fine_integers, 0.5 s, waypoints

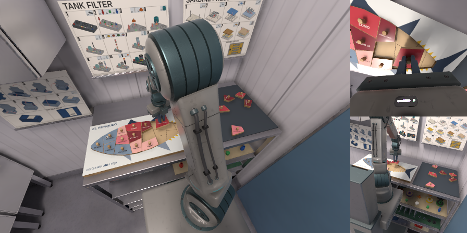R 460 62 94, 0 -1 -100, 39 -92 1, 12. Base. Head -17 49. Camera -2 127 641, 63 -19 -75, -29 -96 0
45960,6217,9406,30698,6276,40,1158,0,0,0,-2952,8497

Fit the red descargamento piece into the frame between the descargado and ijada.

43610,13876,7240,30682,6553,-80,35,-2,12,5,-2956,8496
